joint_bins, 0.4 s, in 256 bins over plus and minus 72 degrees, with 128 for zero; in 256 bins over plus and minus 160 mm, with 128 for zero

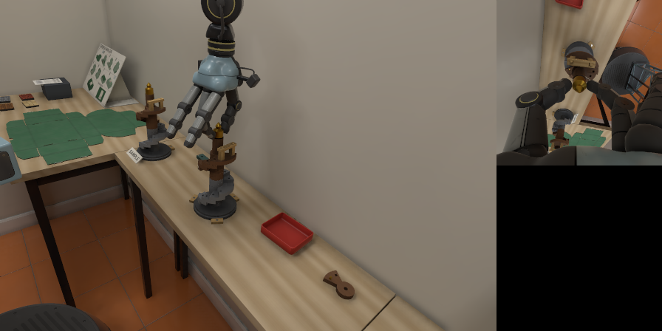R joints -2 28 -46 114 26 50 125, 534 -331 246, 0 0 -100, -100 6 0, 26, tips 0 -26 176, 30 125 157, 0 23 178, -30 125 157. Torso joints 526. Camera -22 -760 550, 74 44 -50, 55 -83 9

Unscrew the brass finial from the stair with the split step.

128 128 128 128 129 128 131 12 128 135 126 128 126 130 128 117 124 128 126 130 128
